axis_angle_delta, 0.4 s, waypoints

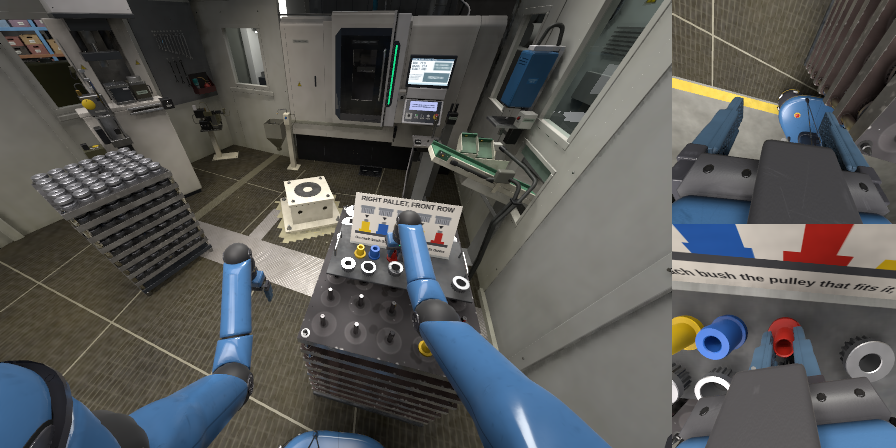R 728 -189 210, 23 2 -97, 9 -100 0, 24. L 519 323 178, 0 0 -100, 0 -100 0, 94. Base. Camera 114 6 911, 74 5 -67, 7 -100 0

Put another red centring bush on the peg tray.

right position: -1.6 0.4 3.5; rotation: 0.08 -0.71 0.70 0.7; gripper: 1.3
left position: 0.0 0.0 0.0
base: 0.0 0.0 0.0
